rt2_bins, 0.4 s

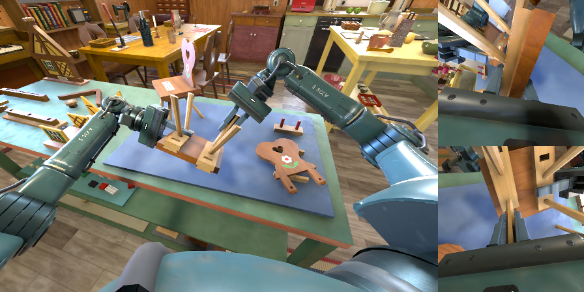R 456 -175 124, -3 67 -74, 58 62 53, 15. L 480 -64 102, -54 -78 -32, -19 48 -86, 29. Base. Head -20 43. Camera 108 -28 415, 69 -25 -68, -34 -94 0

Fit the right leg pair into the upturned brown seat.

0 145 120 120 128 128 128 255 128 128 128 128 128 128 252 128 128 128 128 128
